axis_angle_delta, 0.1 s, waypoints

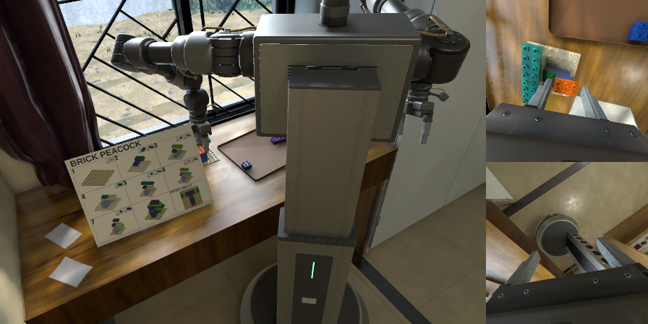R 251 -313 217, -35 1 -94, -87 -37 33, 110. L 306 447 90, 0 0 -100, -79 -61 0, 56. Base. Camera -810 65 924, 77 15 -63, 15 -99 -5

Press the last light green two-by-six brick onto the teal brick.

right position: 0.0 -0.1 0.0; rotation: 0.18 -0.27 0.95 0.2
left position: 3.1 -5.4 1.5; rotation: -0.01 -0.01 -1.00 8.3; gripper: 4.8
base: 0.0 0.0 0.0
